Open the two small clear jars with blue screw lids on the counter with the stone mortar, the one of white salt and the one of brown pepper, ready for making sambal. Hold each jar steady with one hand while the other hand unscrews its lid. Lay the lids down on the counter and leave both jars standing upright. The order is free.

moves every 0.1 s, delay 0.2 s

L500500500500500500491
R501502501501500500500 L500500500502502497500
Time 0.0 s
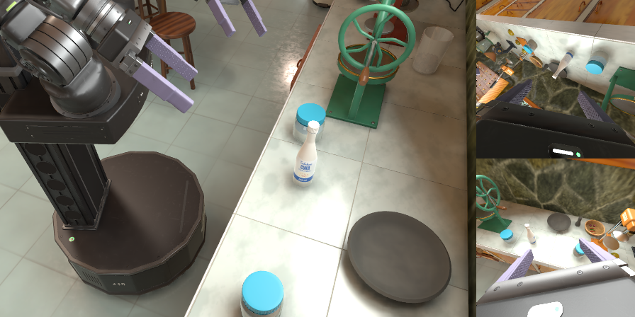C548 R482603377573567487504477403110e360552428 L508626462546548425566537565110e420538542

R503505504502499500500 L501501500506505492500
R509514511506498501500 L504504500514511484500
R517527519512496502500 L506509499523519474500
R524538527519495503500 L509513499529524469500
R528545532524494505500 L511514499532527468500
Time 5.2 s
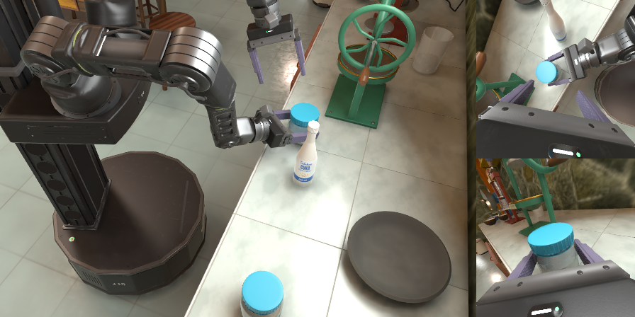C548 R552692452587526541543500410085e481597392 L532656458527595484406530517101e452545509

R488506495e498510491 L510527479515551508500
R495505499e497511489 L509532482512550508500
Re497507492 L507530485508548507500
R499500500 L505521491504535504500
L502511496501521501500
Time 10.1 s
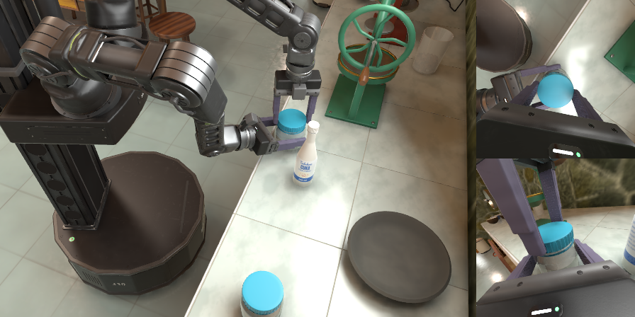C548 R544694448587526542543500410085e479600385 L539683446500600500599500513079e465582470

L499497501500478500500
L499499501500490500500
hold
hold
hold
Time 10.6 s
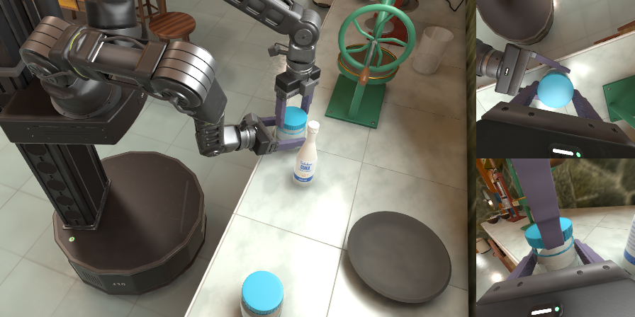C548 R544694448587526541543500410085e479600385 L539681446500600500581500559079e463582468

L499496501
L499492501
L499486502500501500500
R500498500 L498482506500503500500
R502495502 L497485517500513500500
R507491505 L496491528500524500500
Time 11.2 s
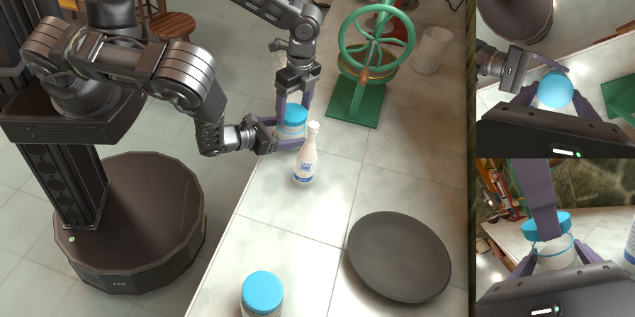C548 R544694448587526541543500410085e479600385 L539677446500600500582500558079e463580468

R517491511 L496495538500533501500
R525494514 L497497545500538501500e504481521
R526500515 L501500547500540500500
R522504513500500500525 L505502546500540500500
R513505508 L511503546501540500500
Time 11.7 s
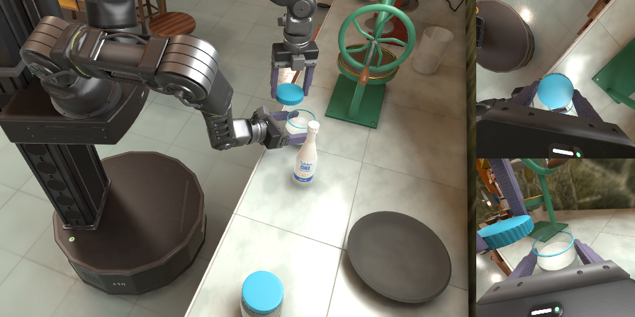C548 R553692452587526541543500410085e480598388 L538673465500600500600500505079e462569476

R505504503 L516505546500540500500
L521512543500540500500
R499501500 L525519537500540499500
L526527525500540499500
L524531513500540499500
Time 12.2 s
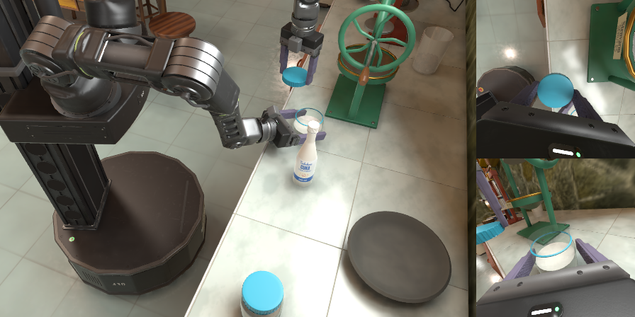C548 R558694455587526541543500410098e482601391 L547678489499600500575501434079e471568493

L519533505500538500500
L515532500500533499500
L509529499500522499500
L504524499500511499522
L501516499
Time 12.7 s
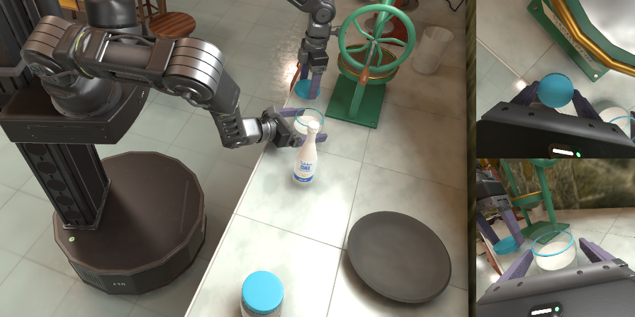C548 R558694455587526541543500410110e482602391 L558696495499600500516500401079e483586502

L500507500
L499502500
hold
hold
hold
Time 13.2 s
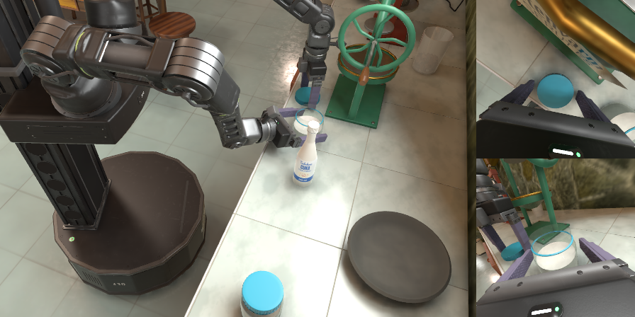C548 R558694455587526541543500410110e482602391 L559702494500600500510500401101e485593502

hold
R494499498 L499492500
R487498495 L499484500
R473497488 L499473500500501500500
R460497482 L497466498499503500500
R452496478e484500468 L493470491499508499500
R449496477e474509453 L489480483499513498500
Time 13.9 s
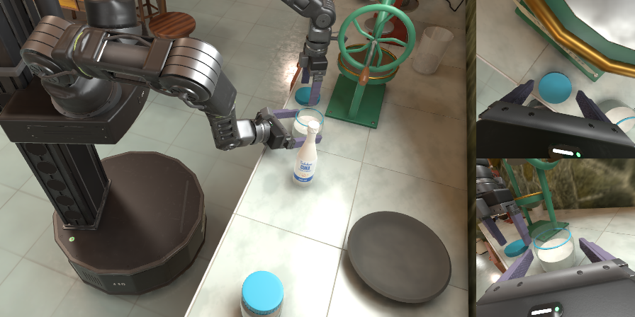C548 R552694452587526541543500410110e480600388 L559695494500600500510500400101e484588503

R448496476e467515450 L485486476498516498500
R450496477e463514453 L482486471497517497500
R457496478500500500500e464510462 L480486469497517496500
R464497477500502500500e467505469 L480487468497517496500
R472499469500505502500e469497475 L480487468497517496500
